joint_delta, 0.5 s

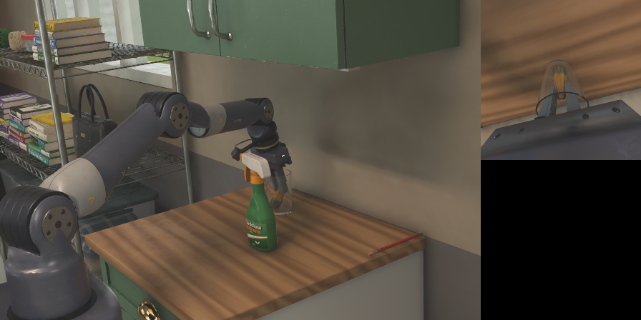R joints -19 76 20 -5 70 20, 759 218 70, 25 0 -97, 0 100 0, 19. Torso joints 583. Camera -237 -1163 649, 51 81 -28, 83 -55 -8

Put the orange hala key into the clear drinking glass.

R500497495500509499515
